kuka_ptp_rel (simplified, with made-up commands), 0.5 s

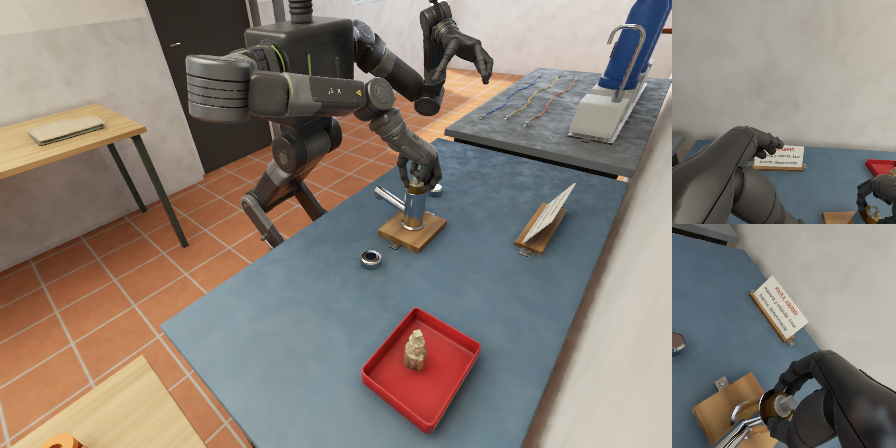R joints 105 48 -112 121 57 -55 65, 454 -127 140, -1 0 -100, 93 38 -1, 26, tips 15 27 124, 24 67 125, 6 68 126, -10 43 56, -22 42 51. L joints 43 32 -8 138 52 -95 76, 422 126 321, 21 -71 -67, -98 -18 -11, 96, tips 15 12 123, 21 -106 124, 4 -106 125, -13 -107 122, -28 -104 102. Torso joints 289. Base. Camera 762 -755 546, -54 59 -60, 77 64 -7

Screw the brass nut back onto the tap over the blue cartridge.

R: PTP_REL {A1 -2.72, A2 -7.86, A3 3.65, A4 0.21, A5 -2.65, A6 -22.12, A7 30.67}
R: GRIP(11.5)
